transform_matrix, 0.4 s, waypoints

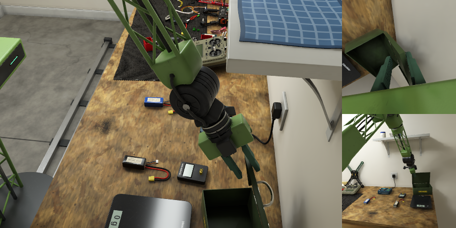R 987 -285 184, 57 -17 -80, 82 16 55, 34. Camera 881 -823 843, -11 73 -67, 99 14 -1
matrix: -0.030 0.821 0.571 0.987 0.973 0.156 -0.172 -0.285 -0.230 0.550 -0.803 0.184; gripper: 0.034

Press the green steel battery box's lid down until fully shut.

matrix: -0.045 0.852 0.521 0.931 0.971 0.161 -0.180 -0.296 -0.237 0.498 -0.834 0.152
